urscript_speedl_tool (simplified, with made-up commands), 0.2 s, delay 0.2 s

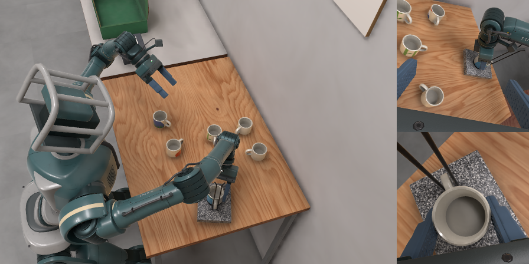R 130 1261 671, -16 81 -56, -96 0 29, 57. L -47 1019 955, 71 56 -43, -21 -41 -89, 110. Base. Camera 1317, 4 80 60, 100 -6 0

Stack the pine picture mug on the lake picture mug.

right: speedl(in_tool([0.000, 0.000, 0.000, 0.00, 0.00, 0.00]), a=5)
right: rq_move(55)
left: speedl(in_tool([0.000, 0.000, 0.000, 0.00, 0.00, 0.00]), a=5)
left: rq_move(0)
set_base([0.000, 0.000, 0.00])
